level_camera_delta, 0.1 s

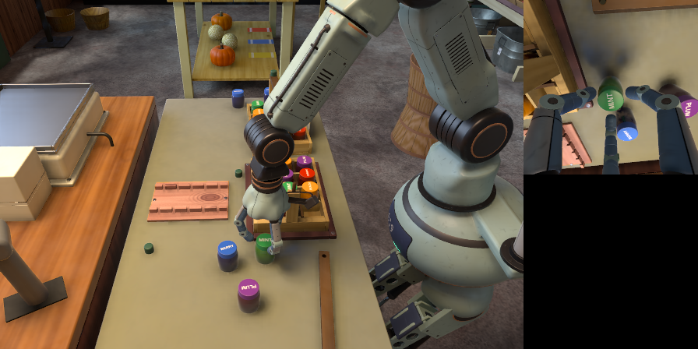R 15 649 594, -1 100 0, -61 0 -79, 50, tips 0 -32 146, 29 16 146, -28 17 147. Base. Camera 715, 1 63 78, 100 -1 0

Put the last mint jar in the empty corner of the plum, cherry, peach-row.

R501512501500500500501t500500500i500501500m500500500 B500500500
